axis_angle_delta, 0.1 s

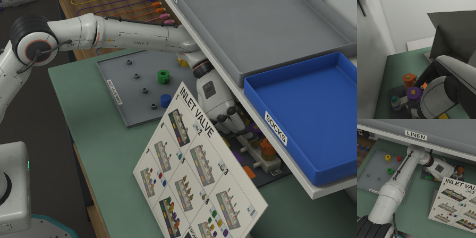R 815 -99 84, 62 -26 -74, -35 -94 4, 20, tips 23 38 176, 22 94 177, 9 64 89, -14 61 80, -31 60 72. Base. Camera 407 -1131 1130, 14 72 -68, 98 -22 -3

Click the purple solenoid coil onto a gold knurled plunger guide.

position: 0.0 0.0 0.1; rotation: -0.02 0.06 1.00 0.8; gripper: 2.2; thumb: 0.0 -0.2 0.0; index: 0.0 0.3 0.0; ring: 0.0 0.0 0.0; little: 0.1 0.0 0.1
base: 0.0 0.0 0.0
